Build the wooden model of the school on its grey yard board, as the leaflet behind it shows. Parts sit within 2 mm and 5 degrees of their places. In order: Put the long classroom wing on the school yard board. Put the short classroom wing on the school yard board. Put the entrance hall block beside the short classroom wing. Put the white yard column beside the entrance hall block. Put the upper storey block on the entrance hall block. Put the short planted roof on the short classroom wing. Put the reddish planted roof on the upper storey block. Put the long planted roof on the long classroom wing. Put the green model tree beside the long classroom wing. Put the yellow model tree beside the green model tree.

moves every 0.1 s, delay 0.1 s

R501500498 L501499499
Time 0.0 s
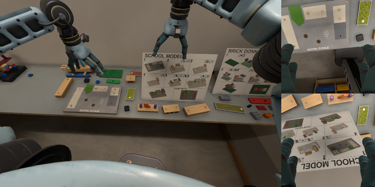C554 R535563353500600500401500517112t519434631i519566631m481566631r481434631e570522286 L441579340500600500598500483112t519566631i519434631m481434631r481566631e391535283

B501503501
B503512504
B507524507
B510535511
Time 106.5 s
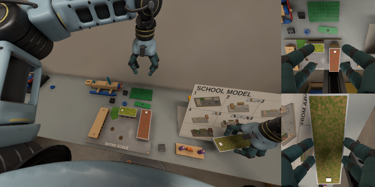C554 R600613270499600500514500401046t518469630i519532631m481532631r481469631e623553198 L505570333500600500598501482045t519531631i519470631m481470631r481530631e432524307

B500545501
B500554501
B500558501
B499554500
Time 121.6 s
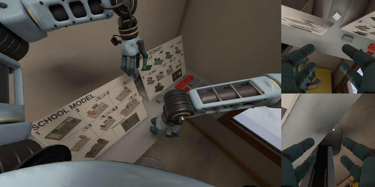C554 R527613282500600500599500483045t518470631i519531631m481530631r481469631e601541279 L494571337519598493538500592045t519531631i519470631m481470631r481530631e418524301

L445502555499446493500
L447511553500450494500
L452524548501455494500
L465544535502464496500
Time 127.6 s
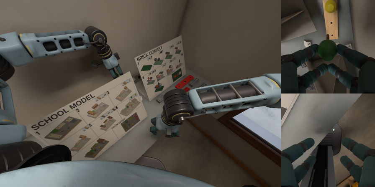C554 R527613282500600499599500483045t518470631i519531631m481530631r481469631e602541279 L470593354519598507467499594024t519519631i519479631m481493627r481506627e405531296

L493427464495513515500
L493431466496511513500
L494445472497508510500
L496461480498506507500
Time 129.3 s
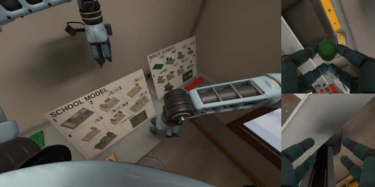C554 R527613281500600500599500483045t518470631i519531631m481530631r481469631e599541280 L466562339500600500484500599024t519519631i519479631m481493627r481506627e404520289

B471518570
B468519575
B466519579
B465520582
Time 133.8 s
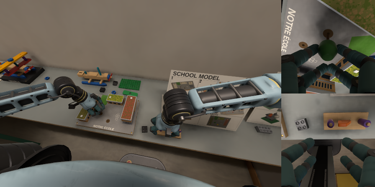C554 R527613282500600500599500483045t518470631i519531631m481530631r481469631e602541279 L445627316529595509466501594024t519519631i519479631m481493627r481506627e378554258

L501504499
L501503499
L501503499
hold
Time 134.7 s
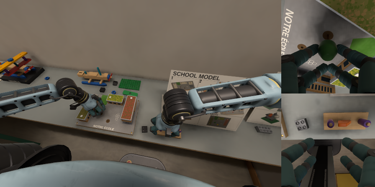C554 R527613282500600500599500483045t518470631i519531631m481530631r481469631e602541279 L446629316528596509466501594024t519519631i519479631m481493627r481506627e379553259

L500505499
L500505499
L500505499
L501504499
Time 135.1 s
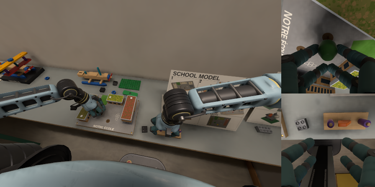C554 R527613282500600500599500483045t518470631i519531631m481530631r481469631e602541279 L445631316528596509466501594024t519519631i519479631m481493627r481506627e379553260

L501503499
hold
hold
hold
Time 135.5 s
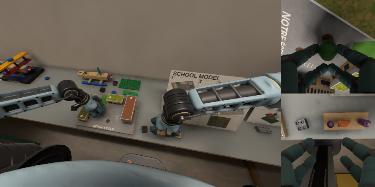C554 R527613282500600500599500483045t518470631i519531631m481530631r481469631e602541279 L445632316528596509466501594025t519519631i519479631m481493627r481506627e379553260

Lt500492498i500514496m500502499r500498499
Lt500497500i500505499m500501500r500499500
Lt500501500i500499500m500499500r500501500
Lt500503500i500497500m500497500r500503500
Lt500505499i500495499m500495500r500505500
Lt500510500i500490500m500484503r500517503
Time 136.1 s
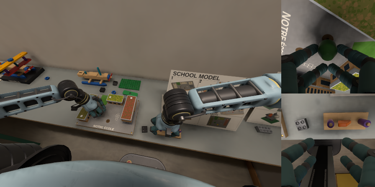C554 R527613282500600500599500483045t518470631i519531631m481530631r481469631e602541279 L445632316528596509466501594031t519523631i519476631m481491627r481509627e379553260

Lt500507500i500493500m500483503r500518503
Lt500504500i500497500m500485503r500516503
Lm500490502
Lr500505501
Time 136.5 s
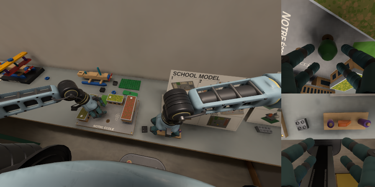C554 R527613282500600500599500483045t518470631i519531631m481530631r481469631e602541279 L445632316528596509466501594043t519529631i519470631m481474630r481526630e379553260

Li500501500
hold
hold
L501492499m500499500r500502500
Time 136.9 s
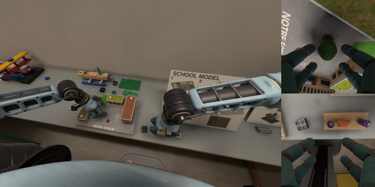C554 R527613282500600500599500483045t518470631i519531631m481530631r481469631e602541279 L445632316528596509466501594042t519529631i519471631m481472631r481528631e379553260

L502483499500498500500
L505467501499491502500m500499500
L509452503498482504500
L515440505496472507500
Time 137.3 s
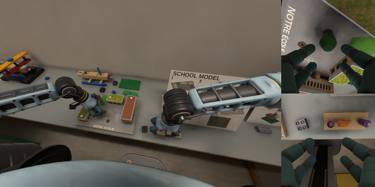C554 R527613282500600500599500483045t518470631i519531631m481530631r481469631e602541279 L447623317526596511458501591042t519529631i519471631m481471631r481530631e379553259

L520433508495463508500
L524431509493457509500
L526429511492453509500
L527429511490452508500
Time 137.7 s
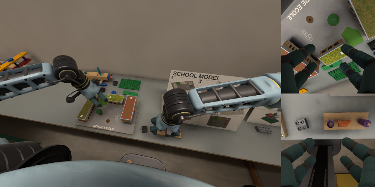C554 R527613282500600500599500483045t518470631i519531631m481530631r481469631e602541279 L453601320511599512423501564042t519529631i519471631m481471631r481530631e383546272

L528429511490453506500
L527432510490458504500
L525438509492465503500e534462531
L520451507494475502500e527470521
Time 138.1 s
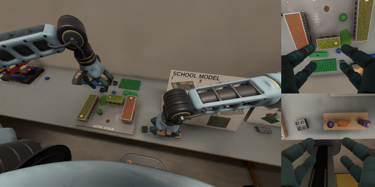C554 R527613282500600500599500483045t518470631i519531631m481530631r481469631e601541279 L461579323501600503402500519042t519529631i519471631m481471631r481530631e393534286

L514465505496483501500
L508480502
hold
hold
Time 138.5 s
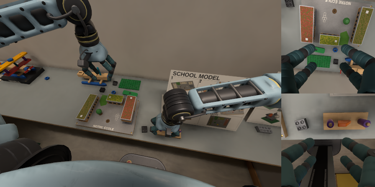C554 R527613282500600500599500483045t518470631i519531631m481530631r481469631e601541279 L464570325500600500400500505042t519529631i519471631m481471631r481530631e398529289

hold
hold
B502498497
B507493488
B513485474
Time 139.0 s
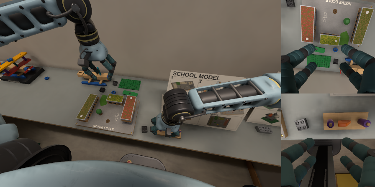C554 R528613282500600500599500483045t518470631i519531631m481530631r481469631e603541279 L464570325500600500400500505042t519529631i519471631m481471631r481530631e400529291

B520476460
B526468448
B531461439
B534456431
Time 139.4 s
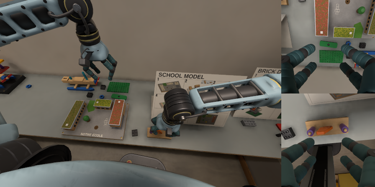C554 R528613282500600500599500483045t518470631i519531631m481530631r481469631e607541278 L465570325500600500400500505042t519529631i519471631m481471631r481530631e404528294

B536453426
B537452423
B538452423
B536454425
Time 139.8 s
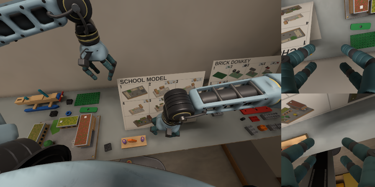C554 R527613282500600500599500483045t518470631i519531631m481530631r481469631e606541277 L464570325500600500400500505042t519529631i519471631m481471631r481530631e403528293

B534457431
B530462439
B525469449
B519476460
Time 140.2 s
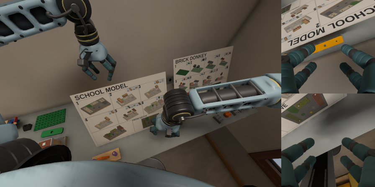C554 R527613281500600499599500483045t518470631i519531631m481530631r481469631e603541277 L464570324499600500400500505042t519529631i519471631m481471631r481530631e400528291

B513484474
B507493488
hold
L496500499
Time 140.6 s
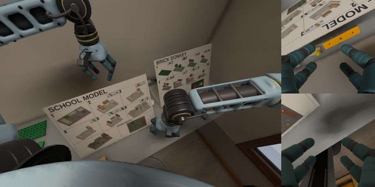C554 R527613281500600500599500483045t518470631i519531631m481530631r481469631e600541279 L464570324499600500400499505042t519529631i519471631m481471631r481530631e396529288

hold
hold
hold
L510500501501500500500
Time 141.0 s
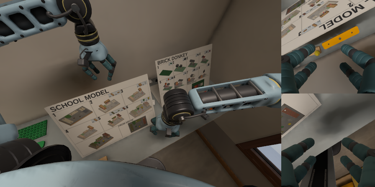C554 R527613282500600500599500483045t518470631i519531631m481530631r481469631e602541279 L464570325500600500400500505042t519529631i519471631m481471631r481530631e398529289

L518500503503499500500
L532500514506499500500
L543500528510498500500
L541501547513497499500
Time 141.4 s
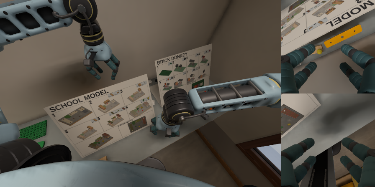C554 R527613282500600500599500483045t518470631i519531631m481530631r481469631e602541279 L471570328500600504400499504042t519529631i519471631m481471631r481530631e405526294

L532502562516497499500
L518509570517496499500
L508519570517497499500e522505515
L502539554514497500500
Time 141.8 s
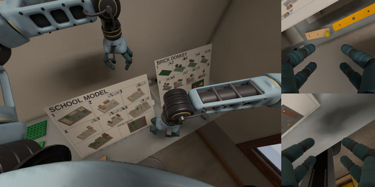C554 R527613282500600500599500483045t518470631i519531631m481530631r481469631e601541279 L480572348499598519400499500042t519529631i519471631m481471631r481530631e415526301

L500558535511498500500
L500572516507499500500
L499578505
L499578500
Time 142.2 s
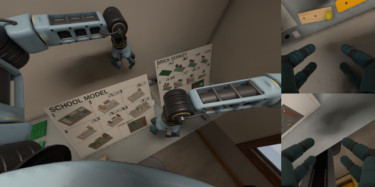C554 R527613282500600500599500483045t518470631i519531631m481530631r481469631e601541279 L481591360498596529400499497042t519529631i519471631m481471631r481530631e417533304

L499574498e505527508
L500559498
L500542498
L500523498
